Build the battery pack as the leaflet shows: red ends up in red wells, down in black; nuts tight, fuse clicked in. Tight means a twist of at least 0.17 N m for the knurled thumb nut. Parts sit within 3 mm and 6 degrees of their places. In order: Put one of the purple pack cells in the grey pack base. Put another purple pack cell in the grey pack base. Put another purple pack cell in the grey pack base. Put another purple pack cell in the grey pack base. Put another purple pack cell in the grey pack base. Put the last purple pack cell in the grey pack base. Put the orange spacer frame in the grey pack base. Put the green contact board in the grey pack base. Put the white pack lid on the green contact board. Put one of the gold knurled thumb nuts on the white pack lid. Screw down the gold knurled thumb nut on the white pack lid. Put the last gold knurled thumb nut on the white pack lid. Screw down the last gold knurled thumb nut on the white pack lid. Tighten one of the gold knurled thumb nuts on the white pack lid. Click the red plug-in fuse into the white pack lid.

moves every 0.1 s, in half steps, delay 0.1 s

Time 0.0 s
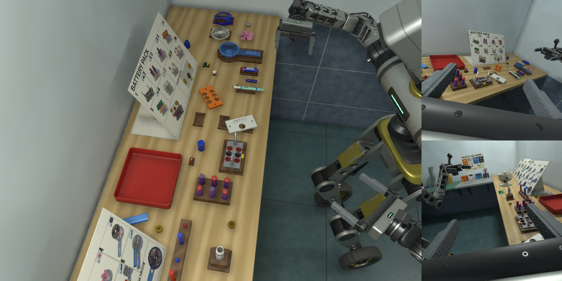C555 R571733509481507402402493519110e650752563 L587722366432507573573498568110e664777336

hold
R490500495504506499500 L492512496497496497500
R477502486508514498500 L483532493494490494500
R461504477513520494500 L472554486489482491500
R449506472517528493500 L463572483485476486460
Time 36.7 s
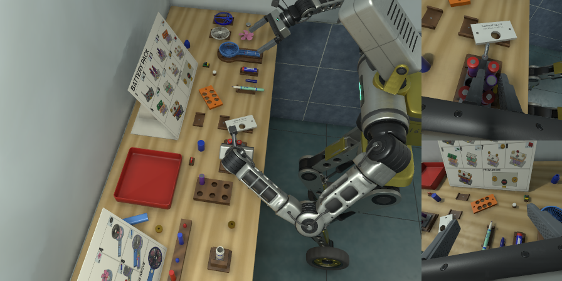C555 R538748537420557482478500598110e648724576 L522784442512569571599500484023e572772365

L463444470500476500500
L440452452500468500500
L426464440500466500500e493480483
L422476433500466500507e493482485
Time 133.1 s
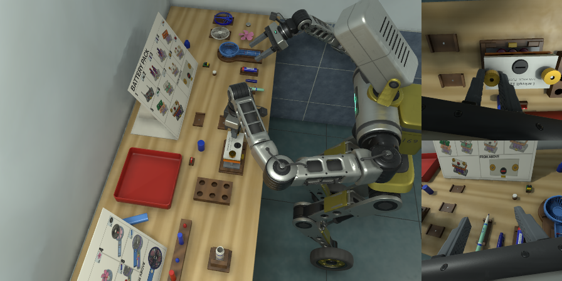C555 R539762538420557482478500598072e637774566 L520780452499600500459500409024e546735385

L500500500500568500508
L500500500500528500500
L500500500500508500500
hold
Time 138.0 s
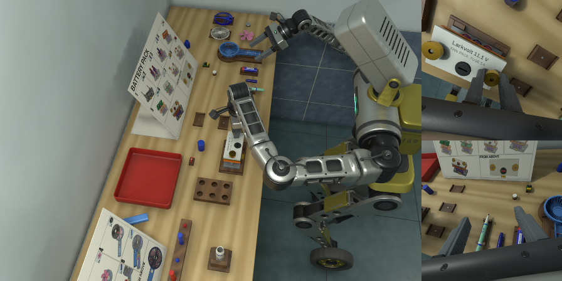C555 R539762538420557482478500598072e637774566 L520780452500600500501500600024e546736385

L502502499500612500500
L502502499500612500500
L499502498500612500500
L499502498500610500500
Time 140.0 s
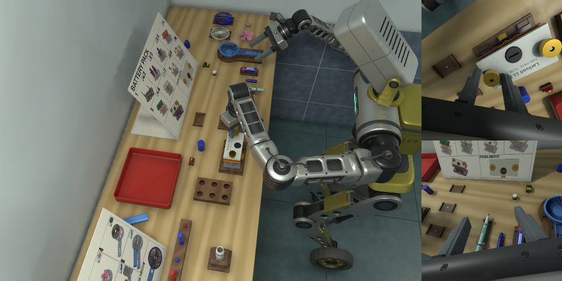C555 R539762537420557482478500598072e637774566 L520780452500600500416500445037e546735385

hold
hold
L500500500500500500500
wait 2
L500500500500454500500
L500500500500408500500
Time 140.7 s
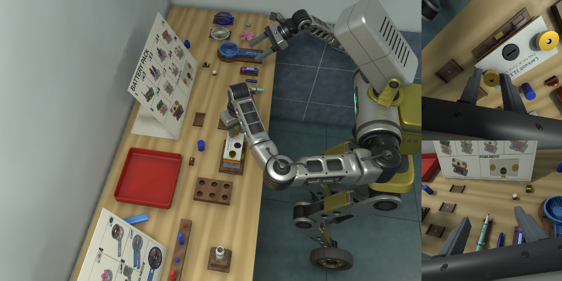C555 R539762538420557482478500598072e637774566 L520780452500600500413500451032e546735385

L500500500500390500500
L500500500500388500500
L500500500500388500500
L500500500500390500500
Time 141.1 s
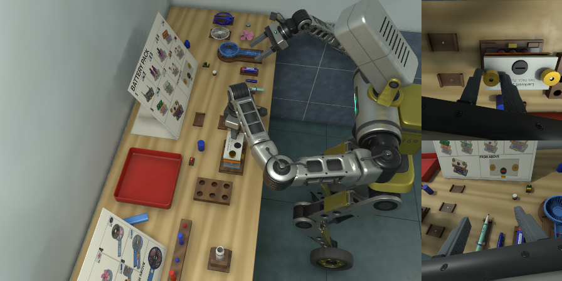C555 R539762538420557482478500598072e637774566 L520780452500600500460500408032e546735385

L500500500500390500500
L500500500500388500500
L500500500500388500500
L501500502500390500500
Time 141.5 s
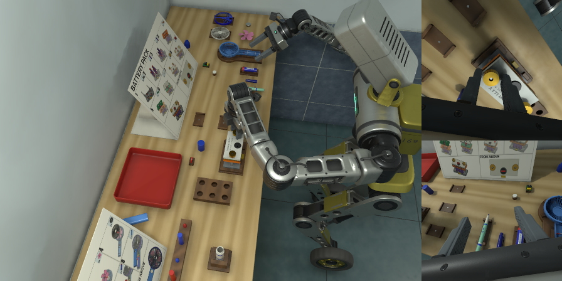C555 R539762538420557482478500598072e637774566 L520780451500600500551500414032e546735385

L501500502500390500500
L500500500500388500500
L499500498500388500500
L500500500500388500500
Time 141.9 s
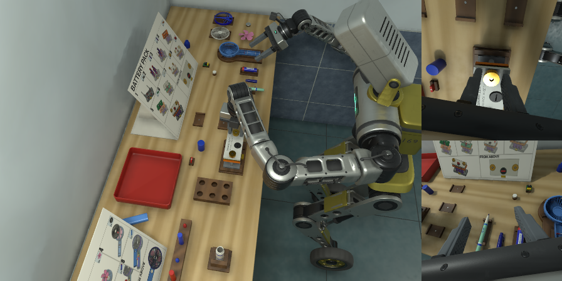C555 R539762538420557482478500598072e637774566 L520780452500600500598500480032e546735385

L500500500500390500500
L500500500500390500500
L500500500500388500500
L500502500500388500500
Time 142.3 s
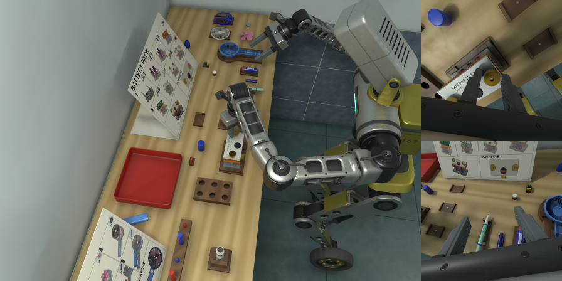C555 R539762538420557482478500598072e637774566 L520780452500600500587500550032e546736385

L500502500500390500500
L500500500500390500500
L500498500497388499500
L500500500499388498500
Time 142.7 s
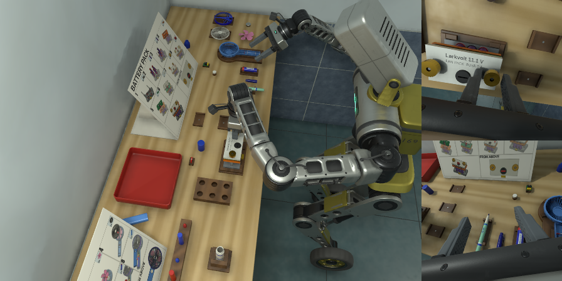C555 R539762537420557482478500598072e637774566 L520780452500600501521499598032e546736385

L500500500500390500500
L500500500498390501500
L500500500498388501500
L500500500500388500500
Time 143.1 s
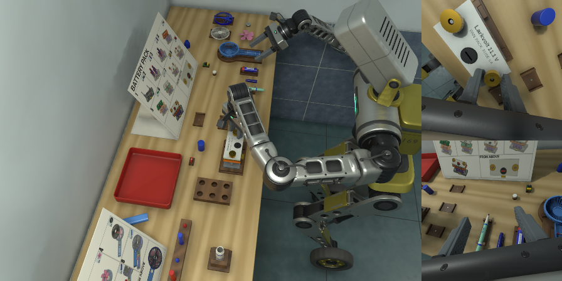C555 R539762537420557482478500598072e637774566 L520780452500600500433500575032e546737385

L500500500500388500500
L500500500500396500482
L500500500500432500500
L500500500500472500500
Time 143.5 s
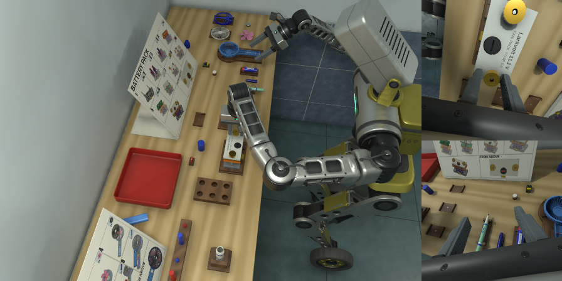C555 R539762538420557482478500598072e637774566 L520780452500600500400500502024e546737385

hold
hold
L500500500500546500500
L500500500500592500500
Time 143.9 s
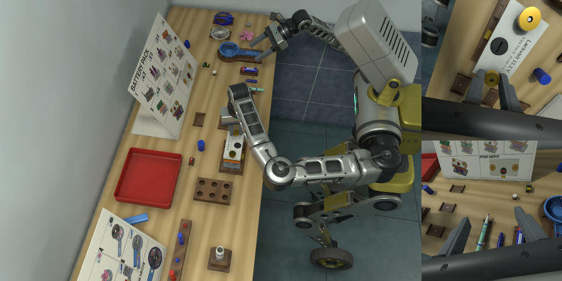C555 R539762538420557482478500598072e637774566 L520780452500600500401500490023e546737385

L500500500500610500500
L500500500500612500500
L500500500500612500500
L500500500500612500500
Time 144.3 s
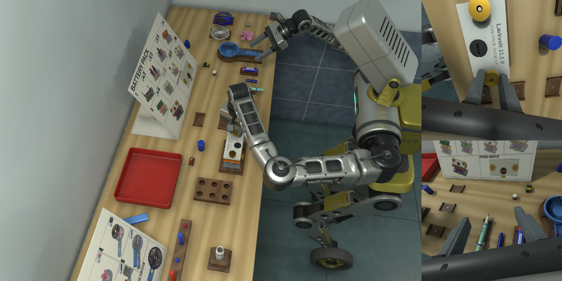C555 R539762537420557482478500598072e637774566 L520780452500600500420500561023e546737385

L500500500500610500500
L500500500500610500500
L500500500500612500500
L500500500500612500500
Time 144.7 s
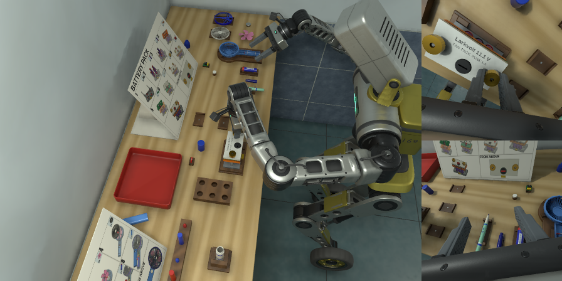C555 R539762538420557482478500598072e637774566 L520780452500600500491500600023e546736385

L500500500500612500500
L500500500500612500500
L500500500500610500500
L500500500499610498500
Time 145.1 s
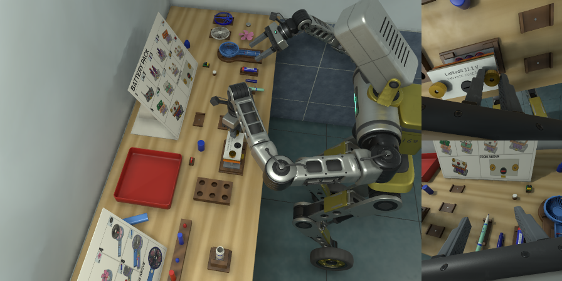C555 R539762538420557482478500598072e637774566 L520780452500600500568500573023e546736385

L500500500499612498500
L502500499500612500500
L501500497502612499500
L499500498499612498500
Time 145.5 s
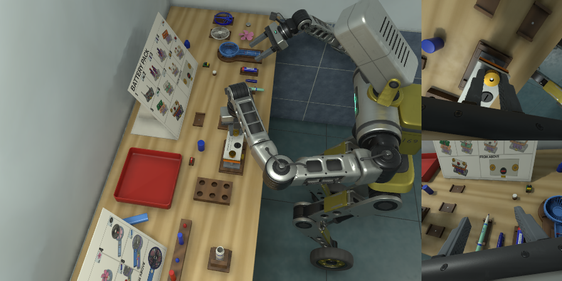C555 R539762538420557482478500598072e637774566 L520780452500600500600500509023e546735385

L499500498500610500500
L499500498500610500500
L499500498500612500500
L500500500500612500500
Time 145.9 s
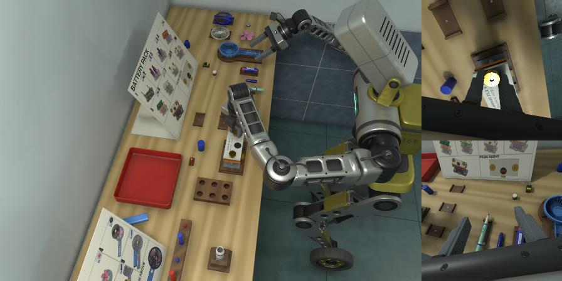C555 R539762538420557482478500598072e637774566 L520780452500600500566500425023e546735385

L500500500500610500500
L500500500500610500500
L499500498500612500500
L500500500500612500500
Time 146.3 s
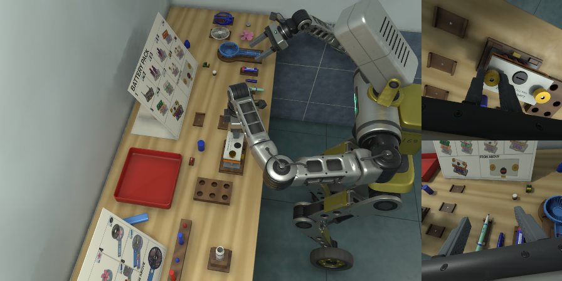C555 R539762537420557482478500598072e637774566 L520780452500600500489500401023e546735385

L500500500500612500500
L500500500500604500514
L500500500500568500509
L500500500500528500500
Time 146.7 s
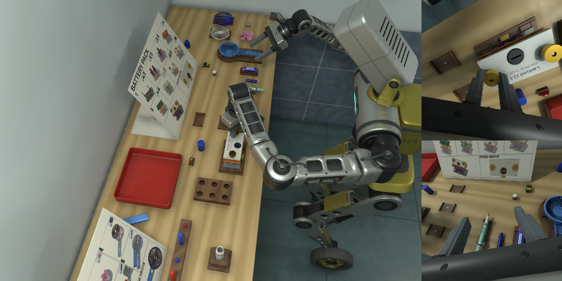C555 R539762537420557482478500598072e637774566 L520780452500600500420500440028e546735385

hold
hold
L500500500500500500500
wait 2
L500500500500456500500
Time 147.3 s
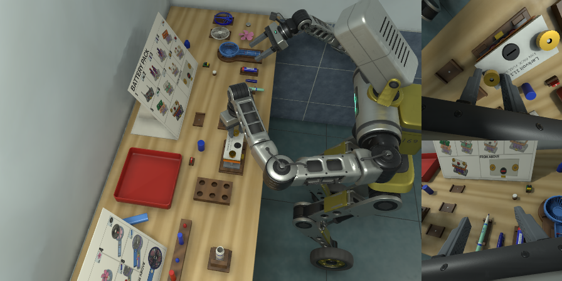C555 R539762537420557482478500598072e637774566 L520780452500600500413500451032e546735385

L500500500500410500500
L500500500500394500500
L500500500500394500500
L500500500500392500500
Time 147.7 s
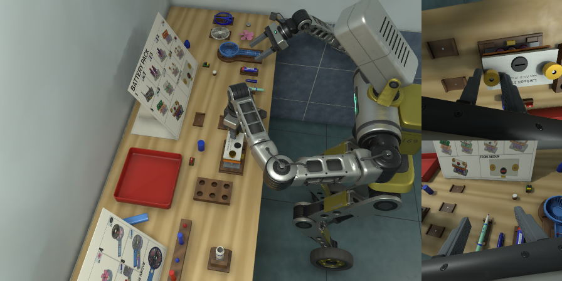C555 R539762538420557482478500598072e637774566 L520780452500600500458500409032e546735385

L500500500500392500500
L500500500500392500500
L500500500500392500500
L500500500500392500500
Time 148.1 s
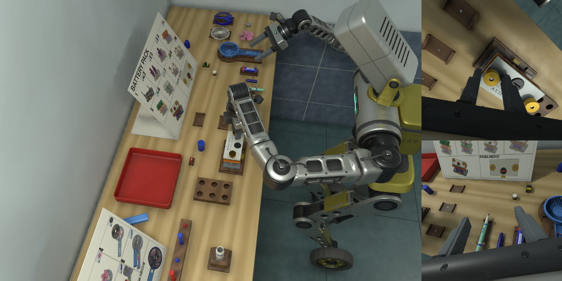C555 R539762538420557482478500598072e637774566 L520780452500600500527500404032e546735385

L500500500500394500500
L500500500500394500500
L500500500500392500500
L500500500500392500500
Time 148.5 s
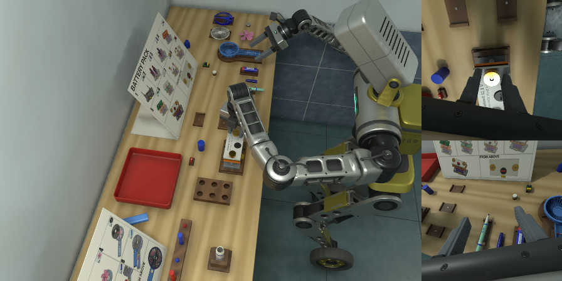C555 R539762538420557482478500598072e637774566 L520780452500600500593500462032e546735385

L500500500500392500500
L500500500500392500500
L500500500500394500500
L500500500500394500500
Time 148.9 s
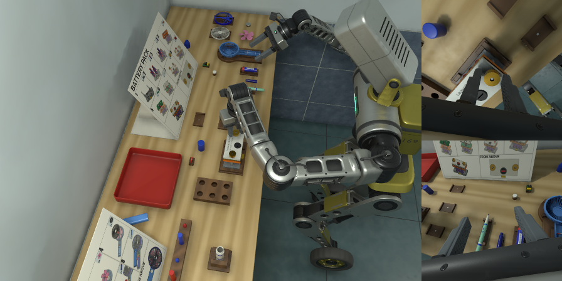C555 R539762538420557482478500598072e637774566 L520780452500600500591500541032e546736385

L500502500500392500500
L500502500500392500500
L500500500500392500500
L500498500498392501500
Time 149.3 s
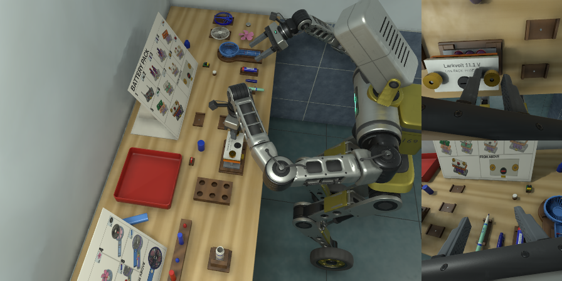C555 R539762537420557482478500598072e637774566 L520780452500600501534499594032e546736385

L500500500497392499500
L500500500500394500500
L500500500500394500500
L500500500500392500500
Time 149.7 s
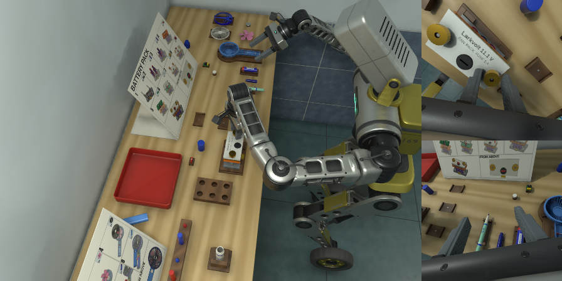C555 R539762538420557482478500598072e637774566 L520780452500600500455500590032e546737385

L500500500500398500482
L500500500500434500500
L500500500500474500500
L500500500500494500500
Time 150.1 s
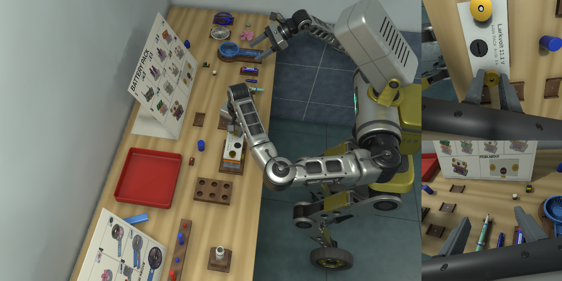C555 R539762538420557482478500598072e637774566 L520780452500600500413500549024e546737385

hold
hold
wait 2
L500500500500544500500
L500500500500588500500
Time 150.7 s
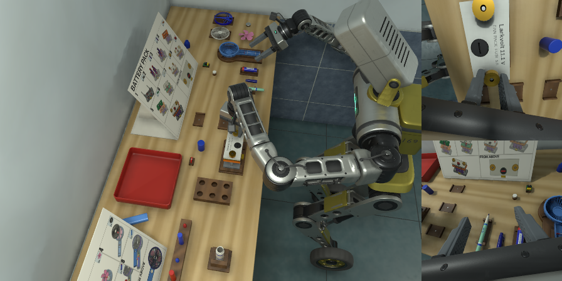C555 R539762538420557482478500598072e637774566 L520780452500600500414500551024e546737385

L500500500500604500500
L500500500500604500500
L500500500500604500500
L500500500500606500500
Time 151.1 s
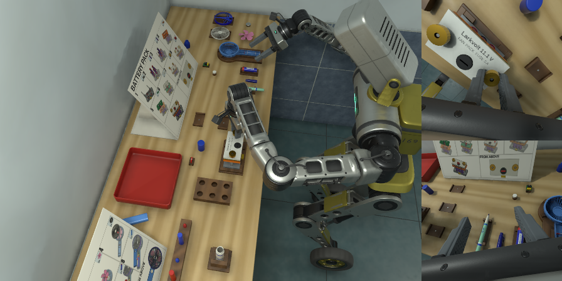C555 R539762538420557482478500598072e637774566 L520780452500600500474500597024e546737385

L500500500500606500500
L500500500500604500500
L500500500500604500500
L502500499500606500500
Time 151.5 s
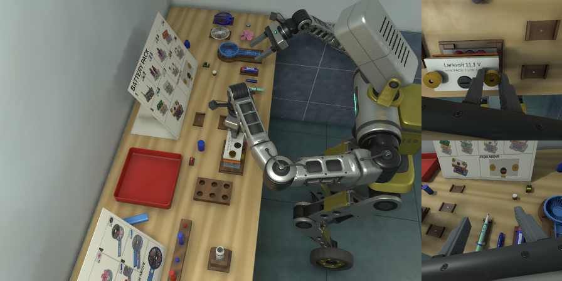C555 R539762538420557482478500598072e637774566 L520780452500600500550500587024e546736385

L500500500500606500500
L499500498500606500500
L499500498500606500500
L499500498500606500500
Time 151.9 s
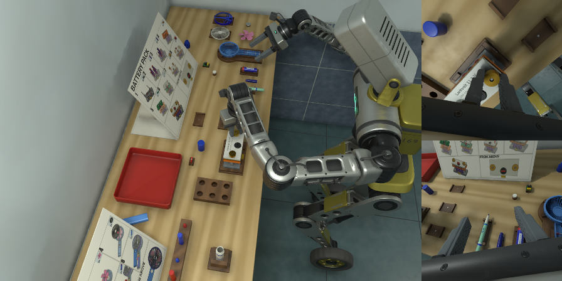C555 R539762538420557482478500598072e637774566 L520780452500600500597500525024e546736385

L499500498500604500500
L499500498500604500500
L500500500500606500500
L501500502499608498500
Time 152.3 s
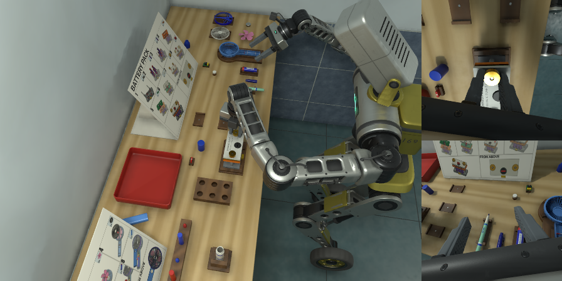C555 R539762537420557482478500598072e637774566 L520780451499600500586500450024e546735385

L501500502499608498500
L502500499500606500500
L502500499500606500500
L500500500500608500500
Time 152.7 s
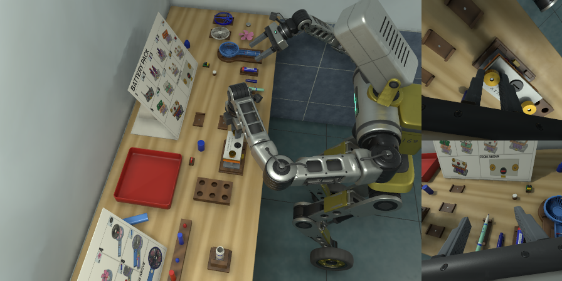C555 R539762538420557482478500598072e637774566 L520780452499600500525500403024e546735385

L500500500500606500500
L499500498500606500500
L499500498500606500500
L499500498500600500500
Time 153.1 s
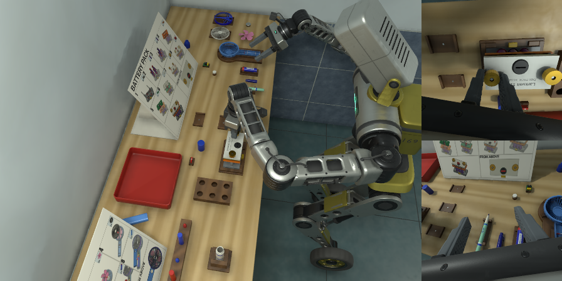C555 R539762538420557482478500598072e637774566 L520780452500600500449500414025e546735385

L499500498500564500500
hold
hold
L500500500500502500500
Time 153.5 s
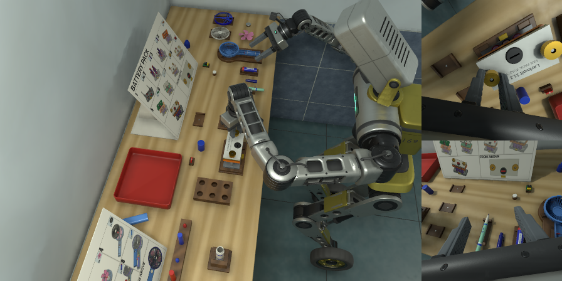C555 R539762538420557482478500598072e637774566 L520780452500600500421500439023e546735385

L500500500500504500500
L500500500500516500500
L500500500500528500500
L500500500500522500500
hold
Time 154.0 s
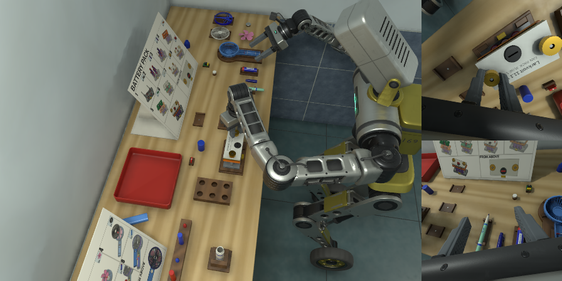C555 R539762538420557482478500598072e637774566 L520780452500600500415500447024e546735385

hold
L500500500500502500514
L500500500500502500509
hold
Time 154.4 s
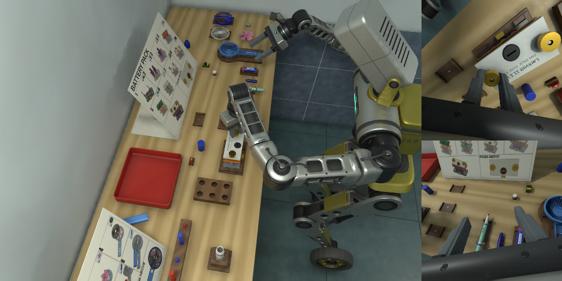C555 R539762538420557482478500598072e637774566 L520780452500600500413500450028e546735385

hold
L500500500500492500500
L500498500500454500500
L500496500500416500500
